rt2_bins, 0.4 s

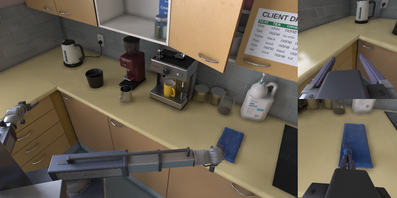R 98 -947 939, 52 -52 -67, -71 -71 0, 4. L 680 170 991, 89 0 -46, 0 -100 0, 80. Camera -498 -420 1906, 75 -15 -65, -20 -98 0

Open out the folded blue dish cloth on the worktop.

0 97 102 162 96 96 130 254 128 128 128 128 128 128 0
